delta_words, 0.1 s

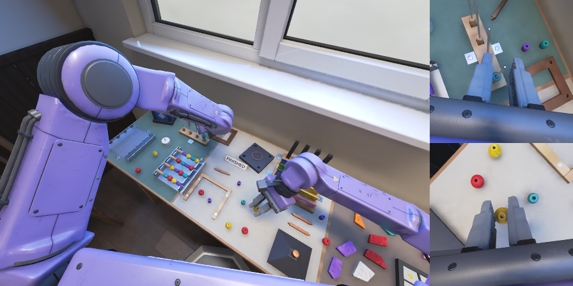R 135 560 165, -45 87 -20, -41 0 91, 20. L -50 511 491, -31 74 59, 88 0 47, 25. Base. Head 7 52. Camera 625, 0 79 62, 100 0 0

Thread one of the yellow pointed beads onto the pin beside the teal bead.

R left 30 up 26 away 48 cw 8 tipleft 1 close 20 L left 11 up 54 near 5 tipnear 2 ccw 1 tipright 1 B500500500 E500500
